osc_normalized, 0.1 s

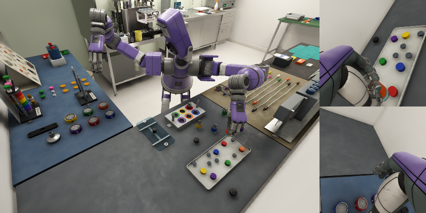R 402 -418 307, 0 0 -100, 100 0 0, 96, tips 15 -12 123, 21 106 124, 4 106 125, -13 107 122. L 607 216 101, 1 0 -100, -100 -4 -1, 23, tips 15 -28 124, 24 -66 125, 6 -66 125, -10 -41 58. Base. Camera 1146 -97 672, -77 -3 -64, -5 100 1

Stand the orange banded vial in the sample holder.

[0.000, 0.000, 0.000, 0.000, 0.000, 0.000, -1.00, 0.000, 0.000, 0.000, 0.000, 0.000, 0.000, 0.000, 0.000, 0.000, 0.000, 0.000, 0.000, -0.108, -0.128, 0.027, 0.000, 0.002, -0.027, 0.83, 0.000, 0.000, 0.000, 0.000, 0.000, 0.000, 0.000, 0.000, 0.000, 0.000, 0.000, 0.000, 0.000, 0.000, 0.000]
